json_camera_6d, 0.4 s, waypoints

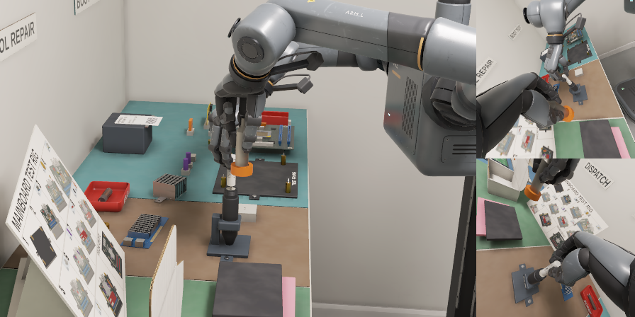R -10 2 1500, -8 94 33, -77 16 -62, 5, tips 16 35 123, 25 59 125, 6 55 125, -14 43 56. L 9 -30 1308, -3 94 34, 34 33 -88, 12, tips 17 -32 123, 25 -61 125, 6 -60 124, -14 -43 56. Base. Camera 696, 3 -94 -34
{"right": {"position": [-0.010, 0.002, 1.500], "rotation": [0.639, 0.301, -0.708, -0.765, 0.155, -0.625], "gripper": 0.005, "thumb": [0.016, 0.035, 0.123], "index": [0.025, 0.059, 0.125], "middle": [0.006, 0.055, 0.125], "ring": [-0.014, 0.043, 0.056]}, "left": {"position": [0.009, -0.030, 1.308], "rotation": [0.939, -0.090, 0.333, 0.343, 0.332, -0.879], "gripper": 0.012, "thumb": [0.017, -0.032, 0.123], "index": [0.025, -0.061, 0.125], "middle": [0.006, -0.060, 0.124], "ring": [-0.014, -0.043, 0.056]}, "base": [0.000, 0.000, 0.000]}

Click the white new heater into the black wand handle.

{"right": {"position": [-0.011, 0.014, 1.505], "rotation": [0.639, 0.300, -0.708, -0.765, 0.156, -0.625], "gripper": 0.000, "thumb": [0.023, 0.073, 0.101], "index": [0.023, 0.035, 0.113], "middle": [0.006, 0.033, 0.111], "ring": [-0.013, 0.043, 0.056]}, "left": {"position": [0.009, -0.030, 1.308], "rotation": [0.939, -0.090, 0.333, 0.343, 0.332, -0.879], "gripper": 0.001, "thumb": [0.019, -0.056, 0.115], "index": [0.024, -0.046, 0.119], "middle": [0.006, -0.048, 0.118], "ring": [-0.013, -0.043, 0.056]}, "base": [0.000, 0.000, 0.000]}
